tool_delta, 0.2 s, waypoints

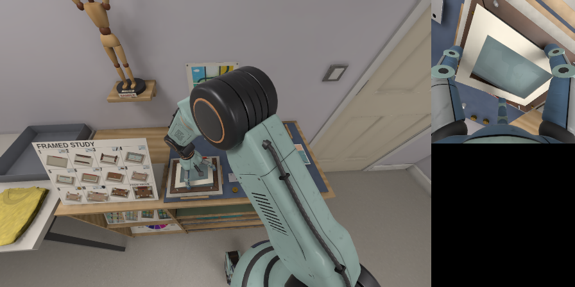R -86 678 353, 17 99 1, -98 17 -8, 142, tips 0 -80 147, 72 39 146, -68 36 147. Base. Camera 737, 0 79 61, 100 0 0

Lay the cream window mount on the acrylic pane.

R500500500500500500500t500498499i502501500m498501500
